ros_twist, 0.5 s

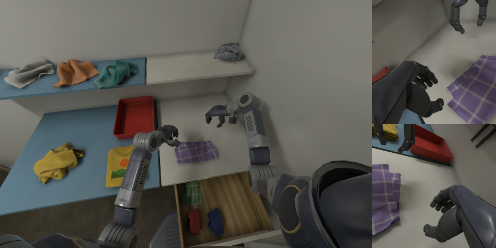R 557 -250 876, 0 5 -100, 65 76 3, 40, tips 15 19 124, 21 74 125, 4 74 125, -12 75 121, -28 76 109. L 497 -23 865, 4 -21 -98, -91 40 -12, 35, tips 16 -23 124, 21 -72 125, 4 -73 125, -13 -74 122, -28 -76 109. Base. Head -10 52. Camera 112 -19 1491, 60 -10 -79, -17 -98 0

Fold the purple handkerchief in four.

right_twist: {linear: {x: 0.000, y: 0.000, z: 0.000}, angular: {x: 0.00, y: 0.00, z: 0.00}}
right_gripper: {position: 0.040}
right_thumb: {thumb_x: 0.000, thumb_y: 0.000, thumb_z: 0.000}
right_index: {index_x: 0.000, index_y: 0.000, index_z: 0.000}
right_middle: {middle_x: 0.000, middle_y: 0.000, middle_z: 0.000}
right_ring: {ring_x: 0.000, ring_y: 0.000, ring_z: 0.000}
right_little: {little_x: 0.000, little_y: 0.000, little_z: 0.000}
left_twist: {linear: {x: -0.003, y: 0.000, z: -0.025}, angular: {x: 0.09, y: 0.11, z: 0.65}}
left_gripper: {position: 0.038}
left_thumb: {thumb_x: -0.001, thumb_y: 0.000, thumb_z: 0.000}
left_index: {index_x: 0.000, index_y: -0.001, index_z: 0.001}
left_middle: {middle_x: 0.000, middle_y: 0.000, middle_z: 0.001}
left_ring: {ring_x: 0.000, ring_y: 0.000, ring_z: 0.000}
left_little: {little_x: 0.000, little_y: 0.000, little_z: 0.000}
cmd_vel: {linear: {x: 0.000, y: 0.000}, angular: {z: 0.000}}
head: {pan: 0.00, tilt: 0.00}
